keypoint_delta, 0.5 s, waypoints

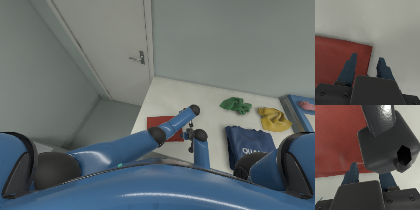R 203 791 235, -14 95 29, 99 13 5, 42. L 202 795 396, -14 95 28, 99 13 4, 44. Base. Head 0 57. Camera 1652, 0 84 54, 100 0 0

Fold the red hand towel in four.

R498511503498501495497502494 L496511503497499500505500500 B500500500 E501500
